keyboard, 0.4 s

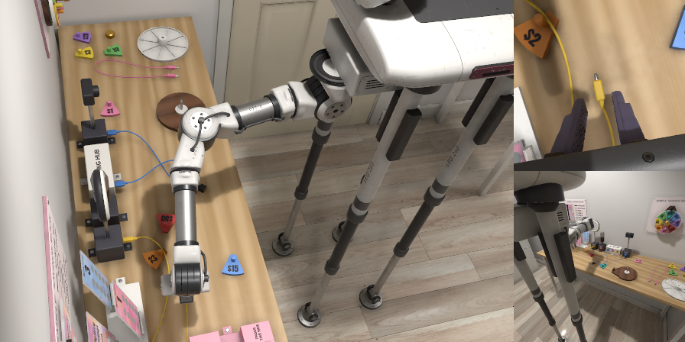R -30 1359 645, -4 93 36, 99 -1 15, 30. Camera 1408, 9 79 60, 99 -11 0

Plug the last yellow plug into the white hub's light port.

> a2 f27 w9 e1
